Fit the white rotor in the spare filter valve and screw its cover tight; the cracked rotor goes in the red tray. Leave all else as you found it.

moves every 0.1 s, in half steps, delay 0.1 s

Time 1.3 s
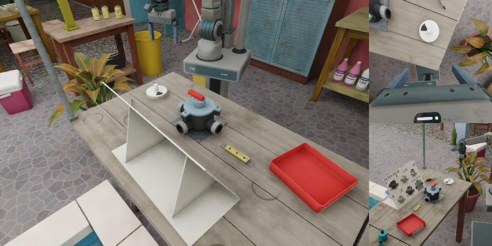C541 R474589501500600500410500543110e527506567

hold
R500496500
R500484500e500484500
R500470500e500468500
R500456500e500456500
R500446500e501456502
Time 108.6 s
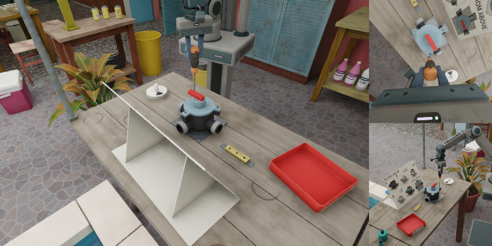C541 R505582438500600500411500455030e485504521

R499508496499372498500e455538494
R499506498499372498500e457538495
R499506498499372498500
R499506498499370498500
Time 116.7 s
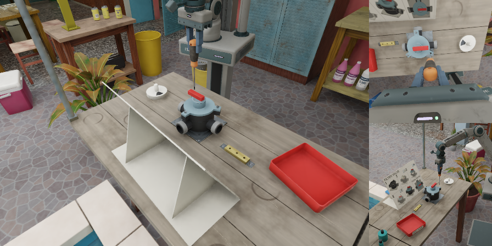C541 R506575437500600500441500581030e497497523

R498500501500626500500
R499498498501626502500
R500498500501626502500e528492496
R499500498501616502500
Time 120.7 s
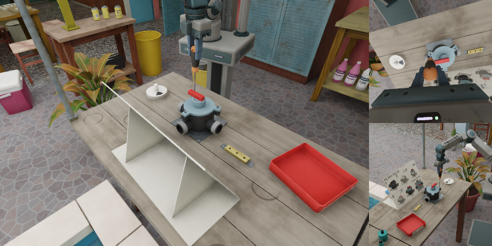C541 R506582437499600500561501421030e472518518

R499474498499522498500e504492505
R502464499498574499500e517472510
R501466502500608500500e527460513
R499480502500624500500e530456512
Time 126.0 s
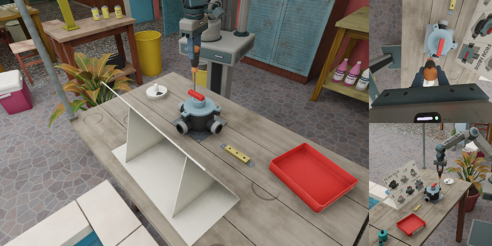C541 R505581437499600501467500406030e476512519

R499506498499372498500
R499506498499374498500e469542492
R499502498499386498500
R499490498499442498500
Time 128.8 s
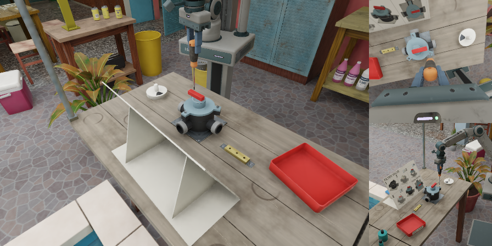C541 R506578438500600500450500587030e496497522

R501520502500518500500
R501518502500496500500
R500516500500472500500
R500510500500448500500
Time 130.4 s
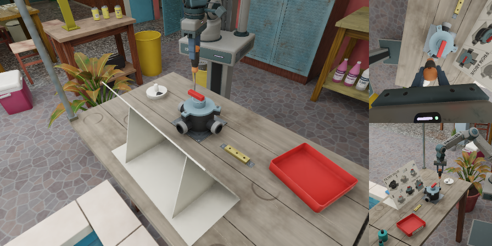C541 R506581438499600500480500402030e476512520

R501506498501374498500
R499506498501390498500
R500506500499414498500e474532495
R500506500499450498500
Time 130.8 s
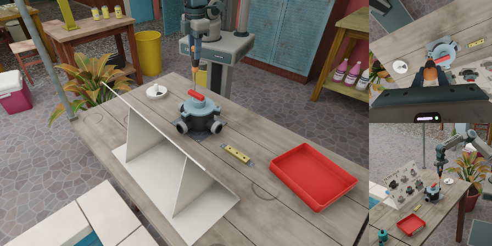C541 R506581437499600500553500415030e471519518

hold
hold
hold
R500492500501496498500
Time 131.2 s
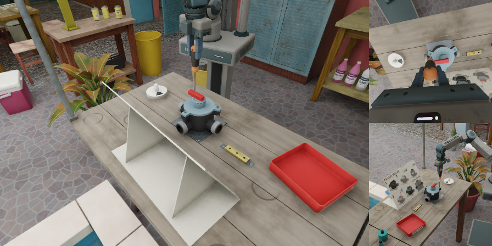C541 R506581437499600500560500420030e470520518

R498478501
R492470502502508499500
R483472505502530501500
R469488507504560501500
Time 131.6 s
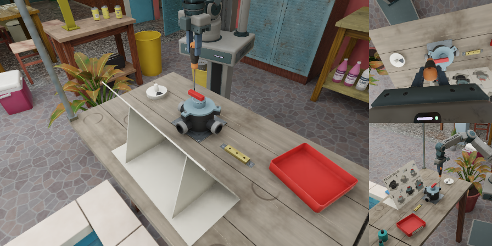C541 R504577438500600501554501416030e471518519

R457504510505588503500e504484513
R451516511505606505500e504484513
R449520512506612507500e507482510
R449520512507614509500e508482508
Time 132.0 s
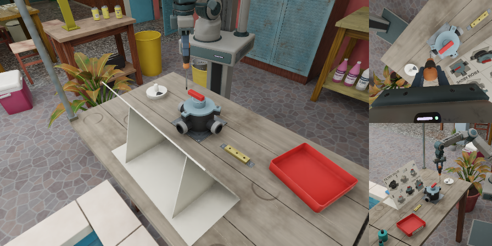C541 R495579440499600506488505401030e472514521

R447520513505614511500e510484506
R447520513505614511500e511486503
R447520513506614513500e513488501
R449522512506614513500e512490499
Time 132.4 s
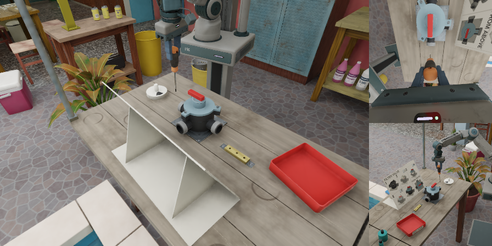C541 R485583442498599510426505433030e474512522

R447522513504614515500e512492497
R447520513505614517500e513494494
R449520512503612520500e512498490
R449520510504612522500e511500489
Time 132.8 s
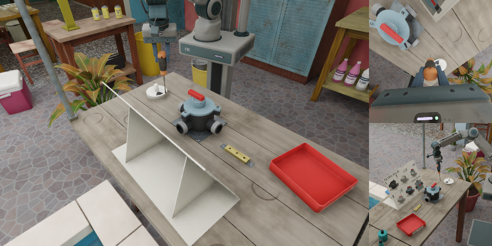C541 R473588445497599516402495517030e477510521

R449520512504612522500e509502487
R447518513503614524500e509504487
R447520513503612524500
R447520513503612526500
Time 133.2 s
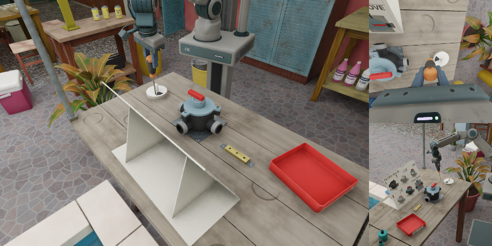C541 R463593447496598521445480581030e479511518

R449520512504612528500
R449520512502612531500
R449520512500610531500e501516481
R447522513501610533500e499520482
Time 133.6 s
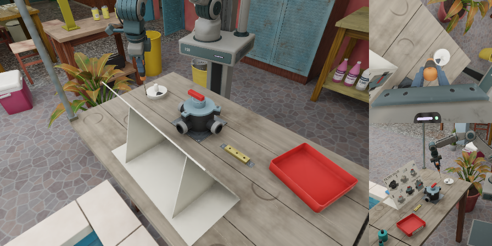C541 R452597449495596526523476594030e480514514

R446522513503610534500e500524477
R449520512501608535500e503522474
R451518511501604535500e502524477
R456516512501592533500e501524481
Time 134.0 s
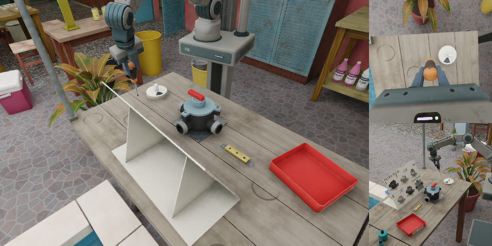C541 R442601452495595531586488550030e480519510

R465514508501574527500
R481508505500542516500
R494500502500516506500
hold
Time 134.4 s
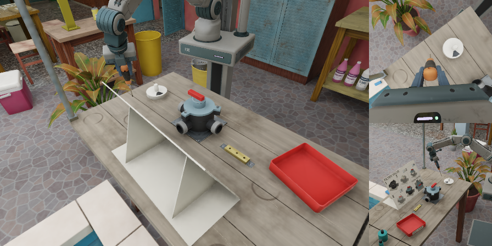C541 R437603453494594533598500518030e480522508

hold
R500508500500500500504
R501516498498500501500
R503524487491500498500
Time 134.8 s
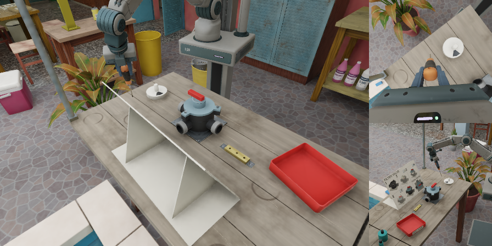C541 R437605453494594533599500517030e480522507

R506526476481500497500
R507526465469500494500
R510530454458500491500
R510538447454500490500
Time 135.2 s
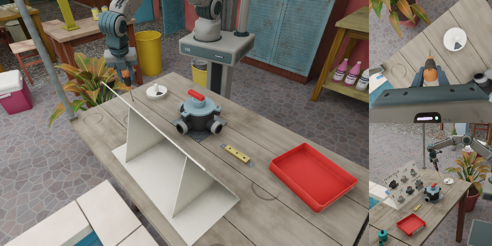C541 R438609446497599516598501517030e479520510

R509544450451500489500
R510548454449500489500
R509554458452500491500
R507562457458500491500
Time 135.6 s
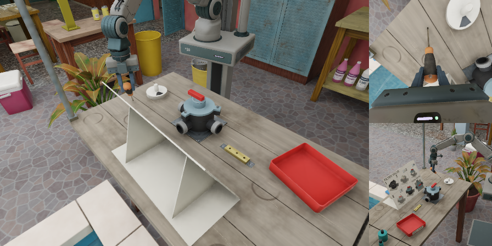C541 R440616436502599484598501518030e473519516

R508570454464500491500e452540513
R509578458476500494500e460552497
R507584465486502496500
R505578472
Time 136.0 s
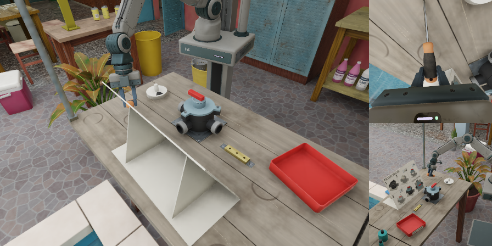C541 R441629429506595469598500518030e467525517

R505564480496500501500
R503544489
R502528493
R501516496
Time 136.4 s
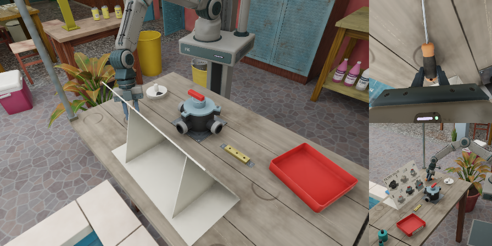C541 R442641425505594468599500517030e466534511

R501506498
hold
hold
R501502498498500499525
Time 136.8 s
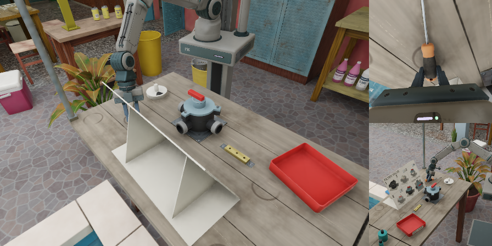C541 R442642425505595468598500517030e466535511

hold
R498500499
hold
R499498502
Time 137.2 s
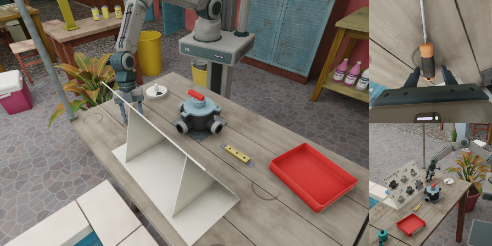C541 R442642425506594467598500517055e466536511

R501492504509500502500
R499480504522500504500
R500468506533500505500
R500462508537500506500
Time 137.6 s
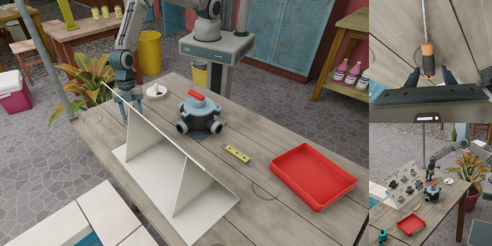C541 R442638426504598479598500518055e470535507

R513452509535496507500
R530444504529490507490
R558438499518484505500e539466489
R580436496509480502500
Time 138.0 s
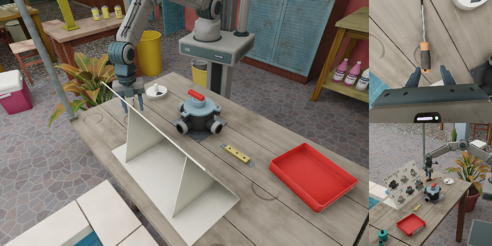C541 R446629427500600498598500522045e477534502

R598438494502476501500
R606440491500474500500
R609444488500474500500
R607446489502474499500
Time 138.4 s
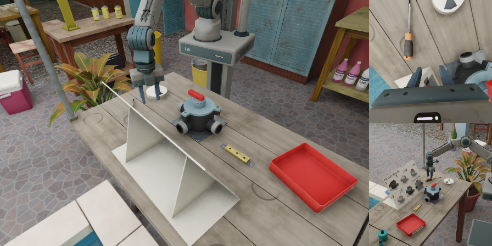C541 R469615425500600500592501540045e489520503

R609450490502474499500
R611452490499474498500e541466507
R613456489499474498500e541472505
R611464490500476500500e541480499
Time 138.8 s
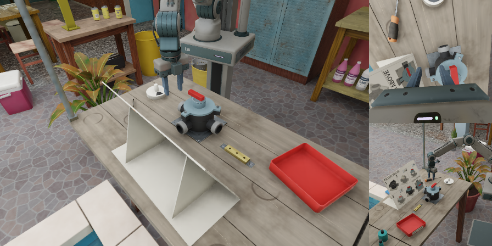C541 R491605423500600500583500556045e498513504

R599484489500478500500
R579506493500482500500
R548530495
R524544497500494500500
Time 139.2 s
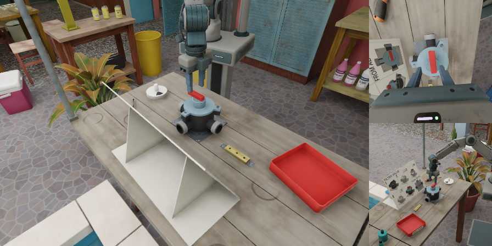C541 R508605421500600500575500566045e505512502

R508544500
R500532500499500498460
R498516501499500498460
R498506501500500500469
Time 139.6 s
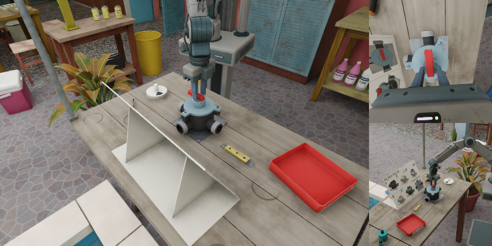C541 R509612421500600500574500567018e505514500

hold
R500502500
R500498500
R500494500
R500490500
R500486500
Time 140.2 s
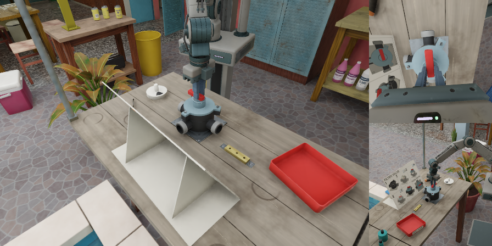C541 R509611421500600500574500567018e505514500

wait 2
R500498500
hold
R500496500
R500494500
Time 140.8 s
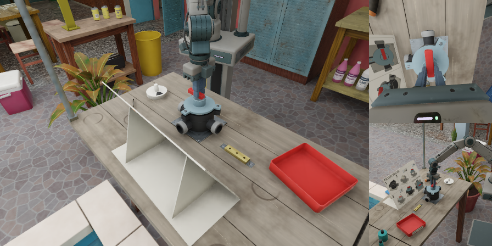C541 R509610421500600500574500567018e505514500

R500492500
R499490502
R499490502
R501488502
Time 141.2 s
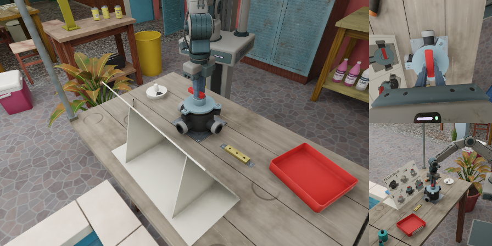C541 R509609421500600500574500567018e505513500

R500488500
R500486500
R500486500
R500486500
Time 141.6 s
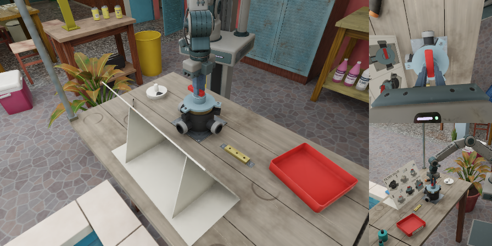C541 R509607421500600500574500567018e505512501

R500488500
R500490500
R500492500
R500494500
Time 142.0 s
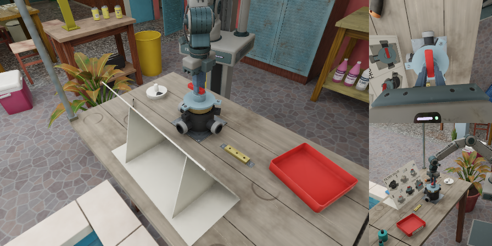C541 R509605421500600500574500567018e506512502

hold
hold
hold
R500504500
R500510500
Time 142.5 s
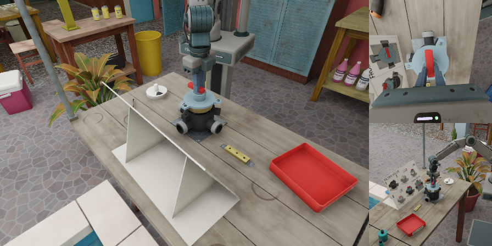C541 R509604421500600500574500567018e506511502

R501516502
R501518502
R501516502
R499512498
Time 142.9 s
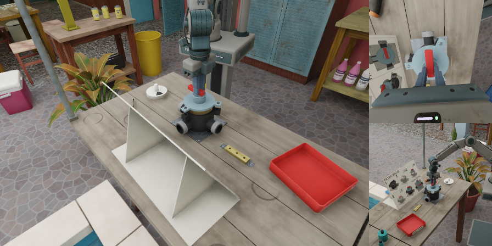C541 R509608421500600500574500567018e505513501

R496506495
R495502491
R503498495
R511498501
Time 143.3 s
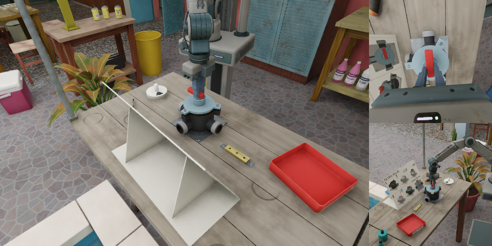C541 R509609420500600500574500567018e505514500

R510498507
R506498513
R497498513
R489498511e486496508
